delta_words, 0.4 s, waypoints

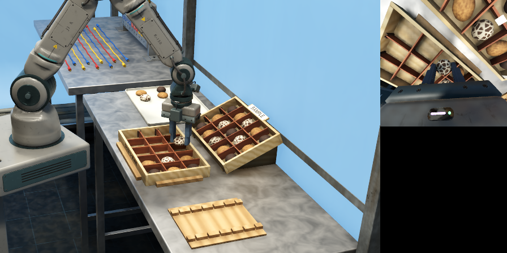R 2 792 1662, 1 100 0, 91 -1 -41, 38. Base. Camera 1706, 2 41 91, 100 -4 0

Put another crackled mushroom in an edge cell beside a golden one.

R right 2 down 9 near 3 close 2 B500500500
